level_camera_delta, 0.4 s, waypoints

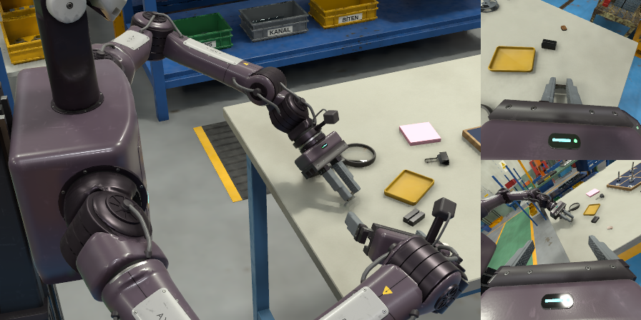R 201 777 911, -14 34 93, 93 37 1, 110. L 191 954 1247, 58 63 -51, -66 0 -75, 21. Camera 990, -2 57 82, 100 4 0

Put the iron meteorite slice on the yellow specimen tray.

R500500500500500500500 L517471505504500505480
